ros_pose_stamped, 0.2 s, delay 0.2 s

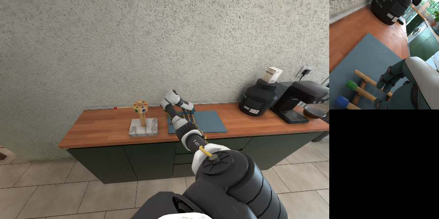R 383 -644 75, -13 -14 -98, -66 -73 19, 16, tips 15 31 124, 24 62 126, 6 62 125, -10 40 66, -21 39 59. Base. Head -44 40. Camera 53 -65 659, 55 -53 -65, -69 -72 0
pose: {position: {x: 0.3833, y: -0.6441, z: 0.0751}, orientation: {x: 0.930, y: -0.356, z: -0.036, w: 0.087}}
gripper: {position: 0.0160}
thumb: {thumb_x: 0.0150, thumb_y: 0.0310, thumb_z: 0.1240}
index: {index_x: 0.0236, index_y: 0.0620, index_z: 0.1256}
middle: {middle_x: 0.0064, middle_y: 0.0620, middle_z: 0.1253}
ring: {ring_x: -0.0100, ring_y: 0.0398, ring_z: 0.0657}
little: {little_x: -0.0215, little_y: 0.0388, little_z: 0.0594}
base: {forward: 0.0000, left: 0.0000, turn_left: 0.000}
head: {pan: -0.768, tilt: 0.700}

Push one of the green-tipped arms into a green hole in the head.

pose: {position: {x: 0.3822, y: -0.6443, z: 0.0705}, orientation: {x: 0.929, y: -0.357, z: -0.037, w: 0.087}}
gripper: {position: 0.0159}
thumb: {thumb_x: 0.0151, thumb_y: 0.0309, thumb_z: 0.1240}
index: {index_x: 0.0236, index_y: 0.0625, index_z: 0.1248}
middle: {middle_x: 0.0064, middle_y: 0.0613, middle_z: 0.1252}
ring: {ring_x: -0.0100, ring_y: 0.0397, ring_z: 0.0660}
little: {little_x: -0.0215, little_y: 0.0395, little_z: 0.0595}
base: {forward: 0.0001, left: -0.0001, turn_left: 0.000}
